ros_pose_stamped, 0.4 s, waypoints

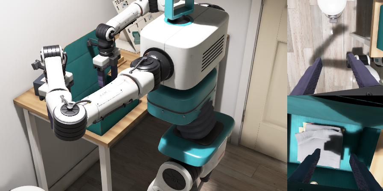R 392 -3 108, -1 0 -100, 0 -100 0, 71. L 321 362 198, 0 1 -100, 11 -99 -1, 64. Base. Camera -549 1179 1106, 45 -69 -57, -84 -54 0
right_pose: {position: {x: 0.3917, y: -0.0025, z: 0.1075}, orientation: {x: -1.000, y: -0.001, z: 0.004, w: 0.000}}
right_gripper: {position: 0.0709}
left_pose: {position: {x: 0.3209, y: 0.3620, z: 0.1981}, orientation: {x: -0.998, y: -0.055, z: -0.001, w: 0.003}}
left_gripper: {position: 0.0641}
base: {forward: 0.0000, left: 0.0000, turn_left: 0.000}

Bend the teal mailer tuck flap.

right_pose: {position: {x: 0.3911, y: -0.0017, z: 0.1370}, orientation: {x: -1.000, y: -0.001, z: -0.001, w: -0.002}}
right_gripper: {position: 0.0749}
left_pose: {position: {x: 0.3200, y: 0.3625, z: 0.1985}, orientation: {x: -0.998, y: -0.059, z: -0.002, w: 0.003}}
base: {forward: -0.0006, left: 0.0000, turn_left: 0.000}
